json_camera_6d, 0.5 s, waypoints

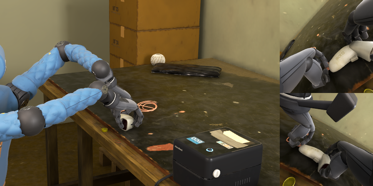R -46 114 1803, 9 84 53, 88 -32 35, 40, tips 16 18 123, 27 82 125, 6 68 124, -15 69 121. L -81 91 1923, -14 94 30, -88 2 -47, 0, tips 16 -36 108, 25 -56 109, 6 -45 63, -13 -42 57. Camera 670, 2 -96 -29
{"right": {"position": [-0.046, 0.114, 1.803], "rotation": [-0.470, -0.433, 0.769, 0.878, -0.322, 0.355], "gripper": 0.040, "thumb": [0.016, 0.018, 0.123], "index": [0.027, 0.082, 0.125], "middle": [0.006, 0.068, 0.124], "ring": [-0.015, 0.069, 0.121]}, "left": {"position": [-0.081, 0.091, 1.923], "rotation": [0.444, 0.336, -0.831, -0.885, 0.016, -0.466], "gripper": 0.000, "thumb": [0.016, -0.036, 0.108], "index": [0.025, -0.056, 0.109], "middle": [0.006, -0.045, 0.063], "ring": [-0.013, -0.042, 0.057]}}

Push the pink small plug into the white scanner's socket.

{"right": {"position": [-0.047, 0.114, 1.805], "rotation": [-0.470, -0.435, 0.768, 0.878, -0.319, 0.357], "gripper": 0.028, "thumb": [0.017, 0.017, 0.123], "index": [0.027, 0.083, 0.125], "middle": [0.006, 0.069, 0.124], "ring": [-0.015, 0.070, 0.121]}, "left": {"position": [-0.082, 0.091, 1.926], "rotation": [0.439, 0.327, -0.837, -0.888, 0.019, -0.459], "gripper": 0.000, "thumb": [0.016, -0.035, 0.108], "index": [0.025, -0.057, 0.109], "middle": [0.006, -0.045, 0.063], "ring": [-0.013, -0.042, 0.056]}}
